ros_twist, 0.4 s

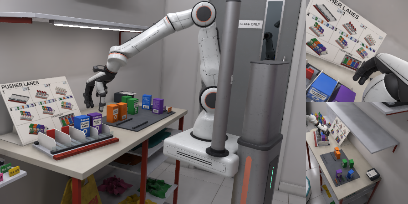R 575 233 165, 2 1 -100, 100 -8 2, 68, tips 22 22 176, 34 111 178, 9 111 178, -14 58 90, -31 57 79. Base. Camera -509 1142 513, 61 -76 -22, -78 -63 5

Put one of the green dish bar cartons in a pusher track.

twist: {linear: {x: 0.119, y: -0.233, z: 0.027}, angular: {x: 0.16, y: -0.03, z: -0.63}}
gripper: {position: 0.068}
thumb: {thumb_x: 0.000, thumb_y: 0.000, thumb_z: 0.000}
index: {index_x: 0.000, index_y: 0.000, index_z: 0.000}
middle: {middle_x: 0.000, middle_y: 0.000, middle_z: 0.000}
ring: {ring_x: 0.000, ring_y: 0.001, ring_z: 0.009}
little: {little_x: 0.000, little_y: 0.000, little_z: 0.006}
cmd_vel: {linear: {x: 0.000, y: 0.000}, angular: {z: 0.000}}
